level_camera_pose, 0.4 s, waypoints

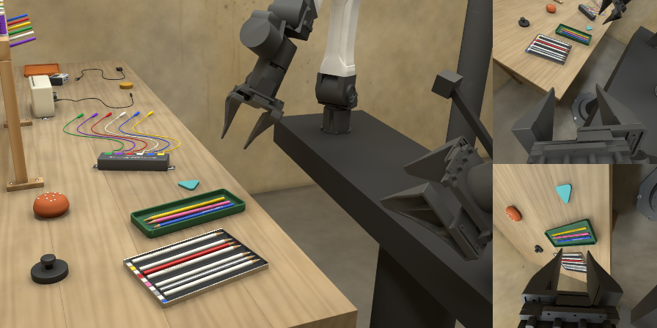R -14 366 1015, -40 84 -36, 90 43 -1, 44. L 202 297 663, -56 60 57, 55 -25 80, 75. Camera 489, 1 38 92, 100 -2 0
R496592504460584464590543499044 L550574416444560557555475580075

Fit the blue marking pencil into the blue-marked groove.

R489597496460586467587523456024
